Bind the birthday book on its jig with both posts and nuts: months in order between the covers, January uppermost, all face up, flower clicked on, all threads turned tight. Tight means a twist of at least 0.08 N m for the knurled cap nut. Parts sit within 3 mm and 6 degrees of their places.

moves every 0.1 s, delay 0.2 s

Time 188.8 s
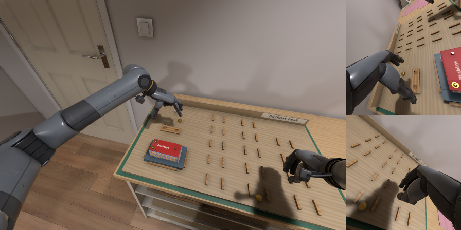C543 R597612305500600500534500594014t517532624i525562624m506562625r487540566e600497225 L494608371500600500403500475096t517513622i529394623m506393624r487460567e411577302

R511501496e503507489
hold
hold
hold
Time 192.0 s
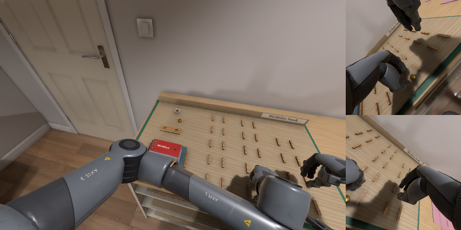C543 R607612302500600500534500594014t517532624i525562624m506562625r487540566e603502216 L571626297500600500450500414028t517476623i526431625m506431625r487460567e471586302

L502503497e503498500
L505506495e505494501
L506510494e507490503
L506512495e507488504
L503511497e505490503
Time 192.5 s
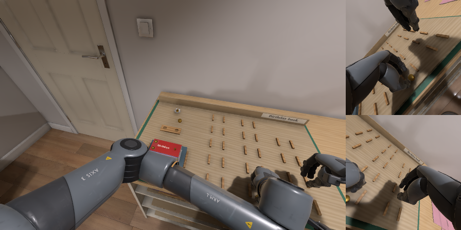C543 R608612302500600500534500594014t517532624i525562624m506562625r487540566e603502216 L572627296500600500450500414028t517476623i526431625m506431625r487460567e472585302

L500509499e502492503
L499505500
hold
L500501500m500499500
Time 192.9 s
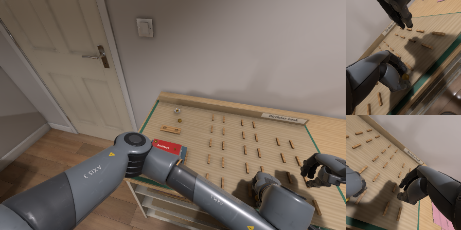C543 R607612302500600500534500594014t517532624i525562624m506562625r487540566e602502216 L574632294500600500450500414028t517476623i526431625m506431625r487460567e474581304

Lt500495500i500505500m500506500
hold
hold
Lt500496500i499506499m500506499
Lt500496500i499507499m500506499
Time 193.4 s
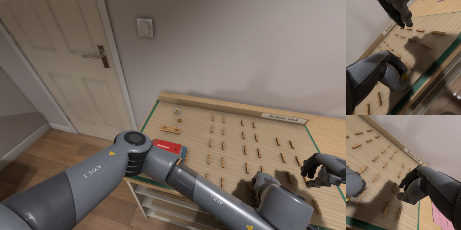C543 R607612302500600500534500594014t517532624i525562624m506562625r487540566e602502216 L574632295500600500450500414022t517473623i525432625m506435625r487460567e475580304

Lm500505500
Lt500501500i500504500m500499500
Lt500498499i500500499m500501499
Lt500493498i500502499m500503498r500500498
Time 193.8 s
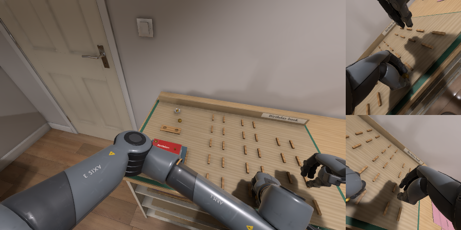C543 R607612302500600500534500594014t517532624i525562624m506562625r487540566e602502216 L574632295500600500450500414014t517470624i525438624m506440625r487460567e475580304

Lt501488497i500504499m500506498r500500497
hold
Li500505499m500505498r500500497
L500497501m500506498r500500497e500494502
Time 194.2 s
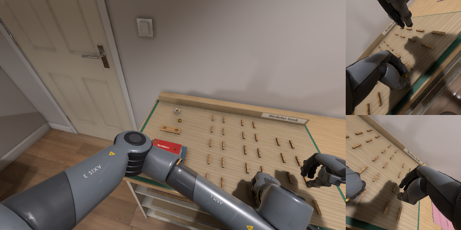C543 R607612302500600500534500594014t517532624i525562624m506562625r487540566e602502216 L574632294500600500450500414013t517469623i525438624m506441624r487460565e475580304

L500491501e502484506
L500480500r500500497e504474509
L500468500e503472509
L496461502e497480508
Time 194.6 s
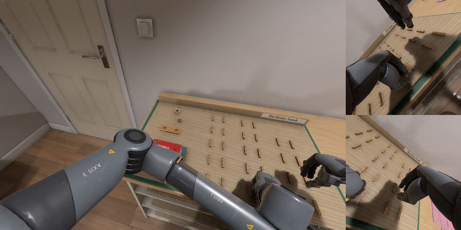C543 R607612302500600500534500594014t517532624i525562624m506562625r487540566e603502216 L574630295500600500450500414012t517468623i525439625m506441625r487460562e475577305

L489462505r500499497
L478470512
L467482519
L458493523500501500500
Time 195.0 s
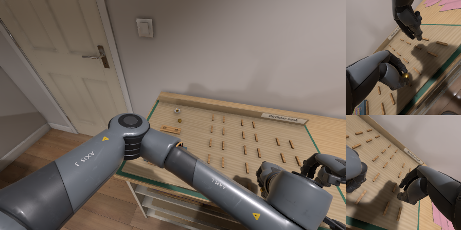C543 R607612302500600500534500594014t517532624i525562624m506562625r487540566e602502216 L571615296500600500450500414012t517468623i525439625m506441625r487460559e473568309

L454498525500502500500r500499499
L453500525e445496507
L454500525500502500500
L454500525
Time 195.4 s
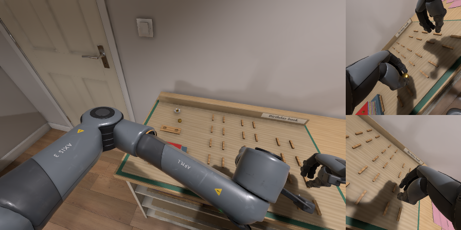C543 R607612302500600500534500594014t517532624i525562624m506562625r487540566e603502216 L555610305501600501448501414012t517468623i525439625m506441625r487459557e455568314

L454500525499502501500
L454500525499502501500
L454500525500502500500e446491484
L454500525500502500500e450487481
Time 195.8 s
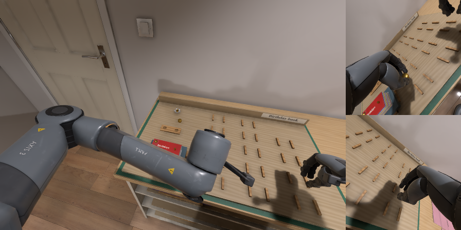C543 R607612302500600500534500594014t517532624i525562624m506562625r487540566e602502216 L535610316501600500446501416012t517468623i525439625m506441625r487458556e430566313

L454500525500502501500
L454500525500502501500
L454500526500502500500
L454500526500502500500
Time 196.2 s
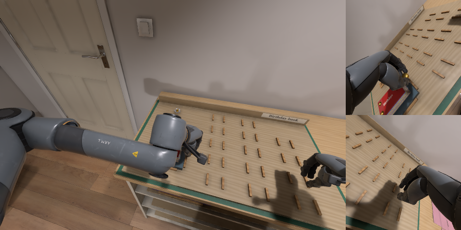C543 R607612302500600500534500594014t517532624i525562624m506562625r487540566e602502216 L517610326501600500444500417012t517468623i525439625m506441625r487458556e408562304

L454500526e469481471
L456500524500501500500
L460500522500501500500
L467500518
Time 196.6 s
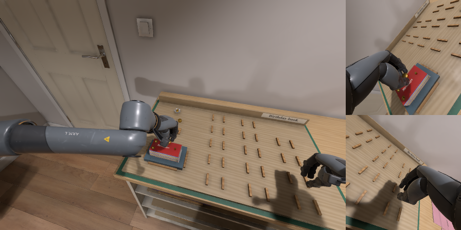C543 R607612302500600500534500594014t517532624i525562624m506562625r487540566e603502216 L494610338500600500441500419012t517468623i525439625m506441625r487458556e392555292

L476499513
L486500508
hold
hold
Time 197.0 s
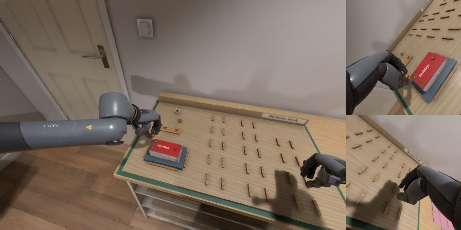C543 R607612302500600500534500594014t517532624i525562624m506562625r487540566e603502216 L481611346500600500440500420012t517468623i525439625m506441625r487458556e386550283

hold
R494500503
R485500508 L500499500500501500500
R473500516500498500500
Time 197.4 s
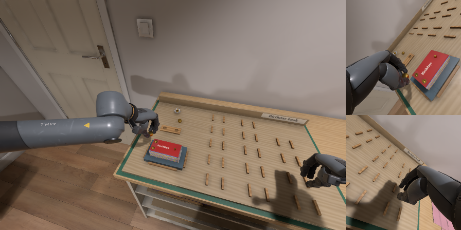C543 R607612302500600500534500594014t517532624i525562624m506562625r487540566e603502216 L478611347500600500440500420012t517468623i525439625m506441625r487458556e385550283

R462499522500497500500
R455499526500497500500
R453499528500497500500
R451498527501497500500
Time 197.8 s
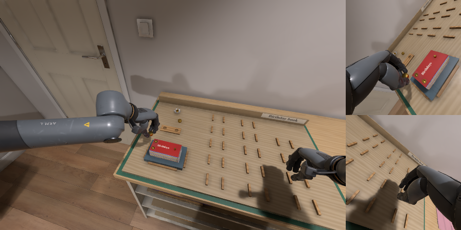C543 R596612308500600500532500595014t517532624i525562624m506562625r487540566e610507220 L478610347500600500439500420012t517468623i525439625m506441625r487458556e385550283

R450498525501497500500
R449499521501497501500
R448499519501498503500
R447499515502499508500e504546547
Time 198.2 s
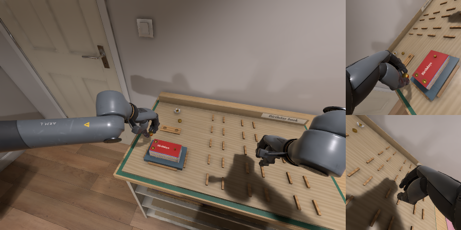C543 R575611320500600500528500596014t517532624i525562624m506562625r487540566e623525237 L478610347500600500439500420012t517468623i525439625m506441625r487458556e385550283

R446499512504500513500e498536539
R446499508505500516500e495531532
R447500506505500518500 L499500499
R449500506505500519500
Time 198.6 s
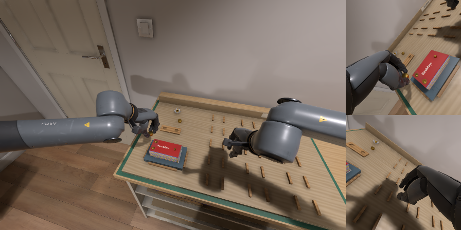C543 R551611327489599503526500596014t517532624i525562624m506562625r487540566e626545257 L478611347500600500439500420012t517468623i525439625m506441625r487458556e385550283

R450500506505500519500
R449500506505501519500
R448500506505501518500
R450500506505500515500
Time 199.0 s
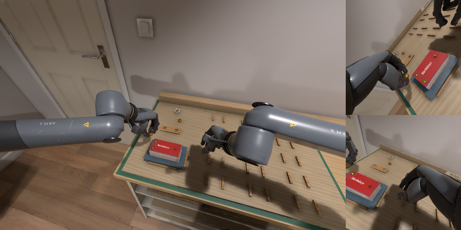C543 R527611330463592510526500597014t517532624i525562624m506562625r487540566e622559269 L478610347500600500439500420012t517468623i525439625m506441625r487458556e385549283

R456501506504500512500
R468503505502500507500
R479507503501500503500
R487508503
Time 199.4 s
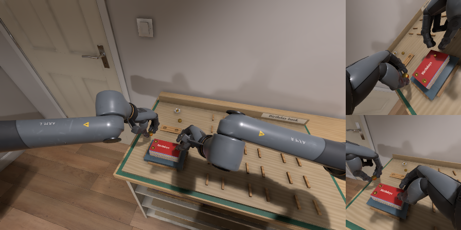C543 R505611333443581515526500596014t517532624i525562624m506562625r487540566e613574279 L478610347500600500439500420012t517468623i525439625m506441625r487458556e385550283

R492509502
R496508501
R499507500
R500507500
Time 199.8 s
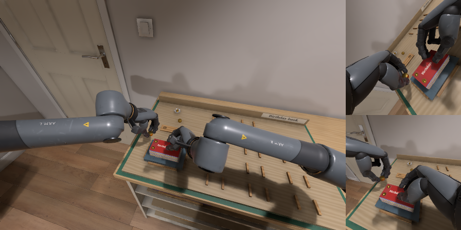C543 R498614334441579516526500597014t517532624i525562624m506562625r487540566e608579283 L478610347500600500439500420012t517468623i525439625m506441625r487458556e385550283

R500506500
R500504500
Rm500501500
Rm500501500
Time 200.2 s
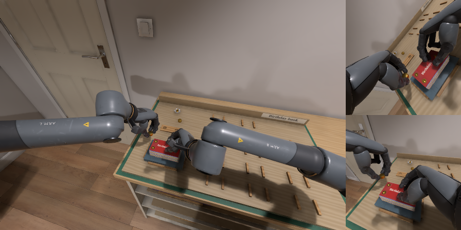C543 R497617335441579516526500597013t517532624i525562624m506562625r487540566e607580283 L478610347500600500439500420012t517468623i525439625m506441625r487458556e385550283

hold
L501500499
L503500493
L505501486t500490497i500506498r500499500
L507502478
